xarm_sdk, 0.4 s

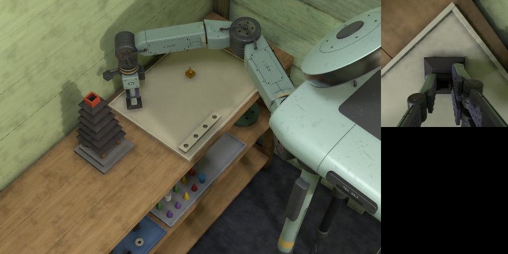R 800 116 795, 0 0 -100, 82 -58 0, 17. Base. Camera -179 793 2247, 42 -41 -81, -70 -71 -1
arm.set_servo_cartesian([799.7, 115.7, 795.0, -179.9, 0.2, 54.6])
arm.set_gripper_position(124)
base.move(0.0, 0.0, 0.0)

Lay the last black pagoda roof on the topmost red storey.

arm.set_servo_cartesian([798.4, 118.6, 816.3, -179.8, 0.2, 55.1])
arm.set_gripper_position(63)
base.move(0.0, -0.2, 0.0)
